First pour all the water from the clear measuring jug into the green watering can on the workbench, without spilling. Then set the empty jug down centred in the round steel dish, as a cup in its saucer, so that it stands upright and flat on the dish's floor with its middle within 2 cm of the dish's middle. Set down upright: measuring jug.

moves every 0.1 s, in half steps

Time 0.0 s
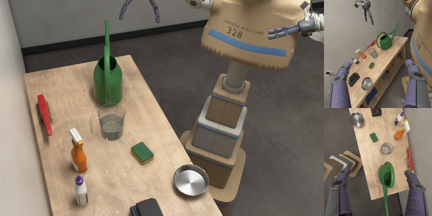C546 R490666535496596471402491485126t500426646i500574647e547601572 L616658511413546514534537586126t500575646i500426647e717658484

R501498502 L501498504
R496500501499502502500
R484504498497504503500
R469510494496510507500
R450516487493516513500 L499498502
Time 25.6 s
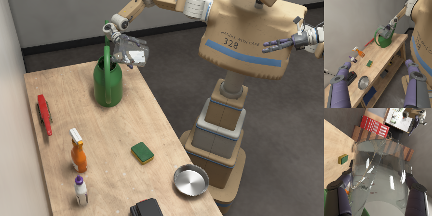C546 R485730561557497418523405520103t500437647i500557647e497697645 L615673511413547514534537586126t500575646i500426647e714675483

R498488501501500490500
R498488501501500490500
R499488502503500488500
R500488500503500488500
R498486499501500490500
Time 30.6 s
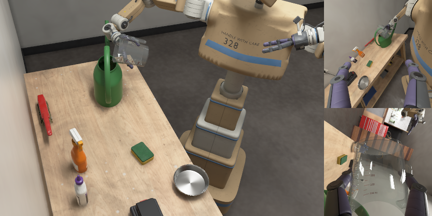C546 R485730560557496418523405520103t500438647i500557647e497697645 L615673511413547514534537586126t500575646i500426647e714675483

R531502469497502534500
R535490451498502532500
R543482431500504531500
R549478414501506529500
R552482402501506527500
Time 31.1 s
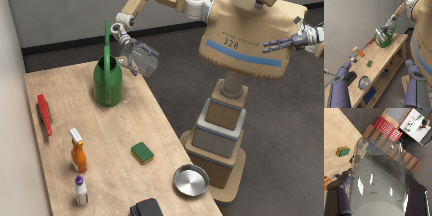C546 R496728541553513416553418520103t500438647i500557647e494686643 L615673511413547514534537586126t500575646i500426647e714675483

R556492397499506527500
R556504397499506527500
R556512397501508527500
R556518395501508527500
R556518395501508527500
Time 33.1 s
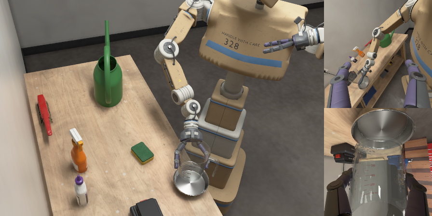C546 R552766431503544410600497502103t500438647i500557647e521705538 L616673510413546514534537586126t500575646i500426647e714675483

R509530473
R501520488499502504500
R497512497
hold
R497498503
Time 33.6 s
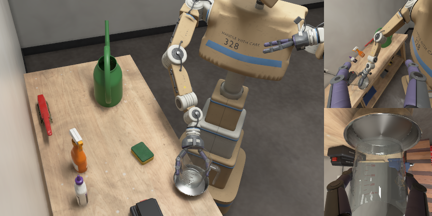C546 R553771428501544410600500501103t500438647i500557647e530711536 L616673511413546514534537586126t500575646i500426647e714675483

hold
hold
hold
hold
R497494505
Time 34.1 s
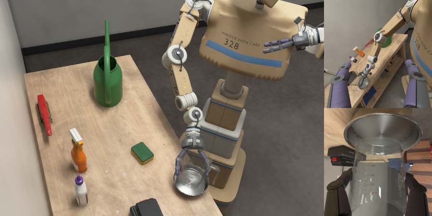C546 R553771428501544410600500501103t500438647i500557647e530711536 L616673510413546514534537586126t500575646i500426647e714675483

R494494507
hold
hold
hold
R501496504
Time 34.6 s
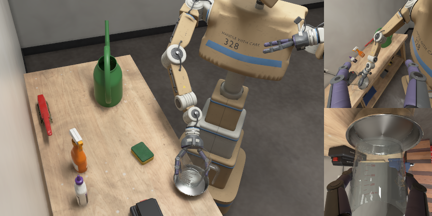C546 R553771429501544410600500501103t500438647i500557647e529710536 L616673510413546514534537586126t500575646i500426647e714675483

R503500505
R503504505
R501506504
R498508506
R498508506
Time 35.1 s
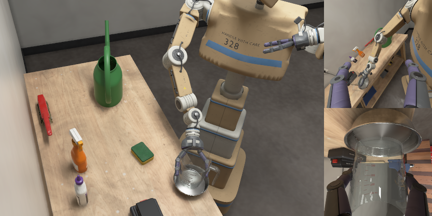C546 R553774429501544410600500501103t500438647i500557647e531712536 L616673510413546514534537586126t500575646i500426647e714675483

R499506504
R499506504
R499506504
R499506504
R499504504
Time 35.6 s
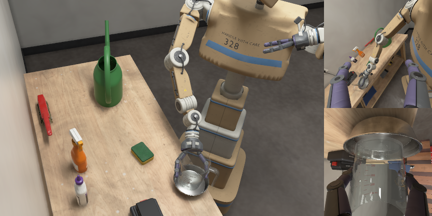C546 R553776429501544410600500501103t500438647i500557647e533714536 L616673510413546514534537586126t500575646i500426647e714675483

R499506504
R501506504
R498506506
R498506506
R499506504
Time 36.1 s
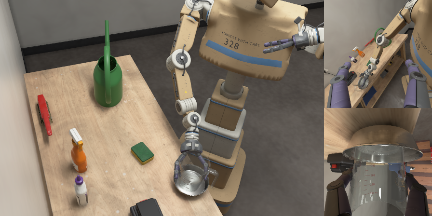C546 R553779429501544410600500501103t500438647i500557647e535716537 L616673510413546514534537586126t500575646i500426647e714675483

R499504504
R499506504
R498494506t500523503i500447492
hold
hold
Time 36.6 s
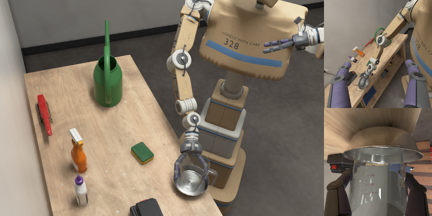C546 R553780429501544410600500501103t500438647i500557647e536717537 L616673510413546514534537586126t500575646i500426647e714675483

hold
hold
hold
R499496504t500516503i500462498
Rt500505501i500489501
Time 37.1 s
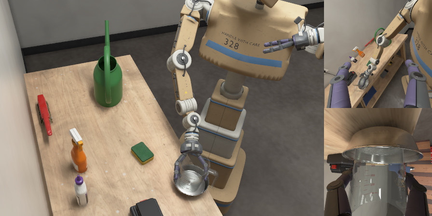C546 R553780429501544410600500501103t500438647i500557647e536717537 L616673511413546514534537586126t500575646i500426647e714675483

Rt500499500i500501500
Rt500497500i500503500
Rt500495500i500505500
Rt500492500i500514500
Rt500492500i500515499
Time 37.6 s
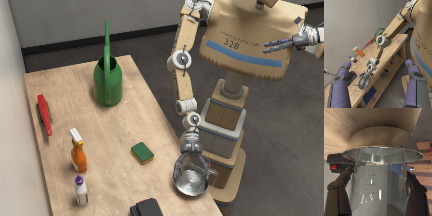C546 R553780429501544410600500501119t500431647i500566647e536717537 L616673510413546514534537586126t500575646i500426647e714675483

Rt500493499i500508500
Rt500498499i500501500
Ri500498500
R500496508
R499494518
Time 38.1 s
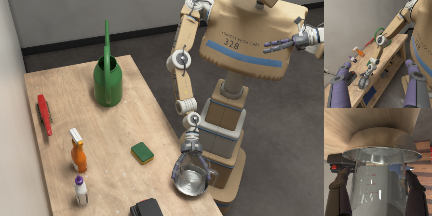C546 R553780429501544410600500501126t500425646i500574647e535717537 L616673510413546514534537586126t500575646i500426647e714675483

R497490534
R497484557
R497474574
R499460584
R500448587e426460528
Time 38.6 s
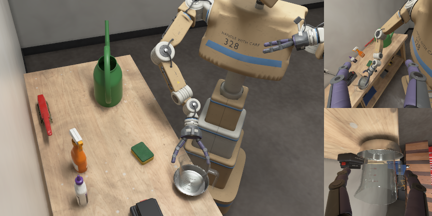C546 R553773447501544410600500501126t500425646i500574646e517712542 L616673511413546514534537586126t500575646i500426647e714675483

R498442586e435458528
R498444578e445464529
R499456560e464474520
R501472537
R501486519
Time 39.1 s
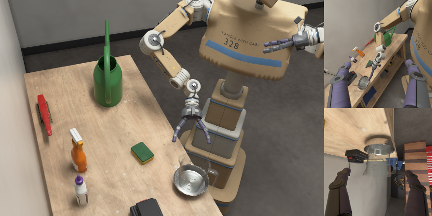C546 R553762463501544410600500501126t500425646i500574646e504703549 L616673511413546514534537586126t500575646i500426647e714675483

hold
hold
hold
hold
hold
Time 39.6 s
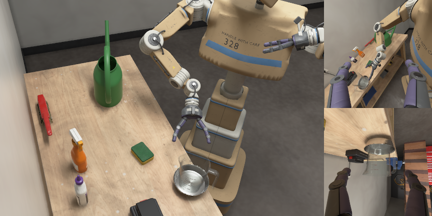C546 R553762463501544410600500501126t500425646i500574646e504703549 L616673511413546514534537586126t500575646i500426647e714675483

hold
R502498501
hold
hold
R499498504
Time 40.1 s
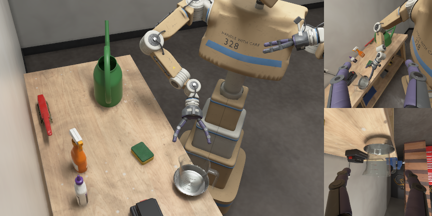C546 R553762462501544410600500501126t500425646i500574646e504703549 L616673511413546514534537586126t500575646i500426647e714675483

hold
hold
hold
hold
hold
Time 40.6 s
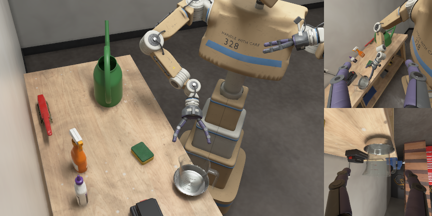C546 R553762463501544410600500501126t500425646i500574646e504703549 L616673511413546514534537586126t500575646i500426647e714675483

hold
hold
hold
hold
hold
